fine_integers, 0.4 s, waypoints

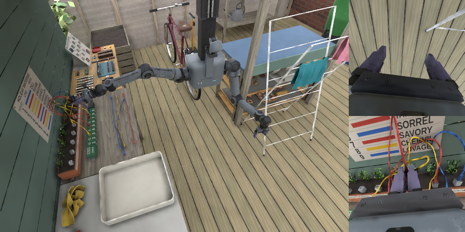R 235 -1075 1036, 16 -97 -20, -99 -16 0, 12. L 487 391 439, 0 0 -100, 0 100 0, 94. Base. Camera 1437 -484 1976, -67 7 -74, 20 98 -9
23493,-107531,103586,14837,-12597,12113,1165,48659,39086,43929,0,-31379,8,9400,0,0,0

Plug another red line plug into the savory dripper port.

24010,-107457,103624,14788,-12648,12139,49,49441,39193,44182,-1,-31416,0,9400,191,15,-858
